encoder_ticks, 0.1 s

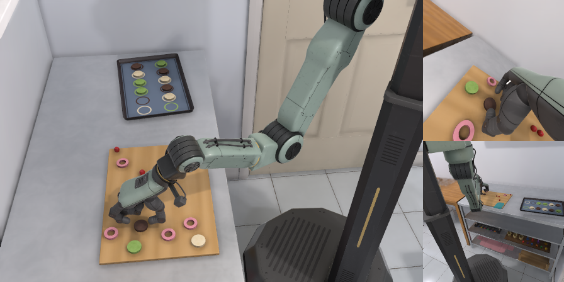R joints -64 23 96 -21 -86 30, 408 536 827, 2 1 -100, 88 48 2, 27, tips 22 24 129, 22 89 130, 8 52 89, -14 49 80. Torso joints 571. Base. Camera -112 1126 1796, 35 -66 -67, -89 -46 0
1322,2305,3138,1811,1071,2392,27,22,24,129,22,89,130,8,52,89,-14,49,80,571,0,0,2048

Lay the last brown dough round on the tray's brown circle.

1323,2294,3122,1810,1097,2402,27,22,24,129,22,89,130,8,52,90,-14,49,80,571,0,0,2048
